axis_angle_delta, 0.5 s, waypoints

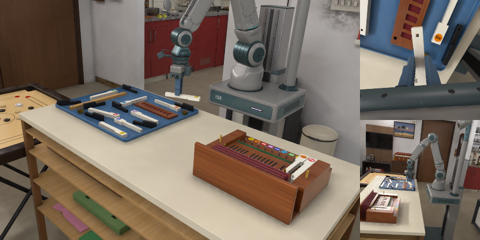R 387 -121 106, 1 -1 -100, -91 -41 0, 16. Base. Camera 1388 765 551, -69 -60 -39, -67 74 4

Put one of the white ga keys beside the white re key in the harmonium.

position: 6.4 18.9 4.0; rotation: 0.03 0.00 1.00 21.3; gripper: 0.0
base: 0.0 0.0 0.0
